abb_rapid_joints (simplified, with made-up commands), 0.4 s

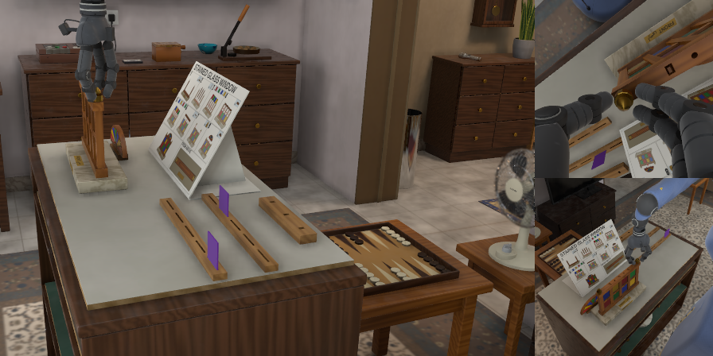R joints 126 39 -114 133 -71 20 128, 556 -162 263, -1 0 -100, 59 80 0, 26, tips 0 -26 176, 15 23 178, -15 23 177. Torso joints 686. Base. Camera 349 -1748 610, 36 87 -34, 93 -37 4
MoveAbsJ [126.1,39.1,-113.8,133.2,-71.5,20.2,128.0], v10, fine, tool0;
g_MoveTo 26.4;
Set_thumb [0.0,-25.6,176.4];
Set_index [15.2,23.4,177.8];
Set_middle [-15.2,23.2,177.4];
Set_torso [685.8];
Set_base [0.0,0.0,0.0];

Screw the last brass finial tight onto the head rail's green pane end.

MoveAbsJ [126.9,38.9,-115.2,133.2,-70.3,20.0,83.8], v20, fine, tool0;
g_MoveTo 26.2;
Set_thumb [0.0,-25.2,176.3];
Set_index [15.2,23.8,177.8];
Set_middle [-15.2,23.6,177.4];
Set_torso [686.9];
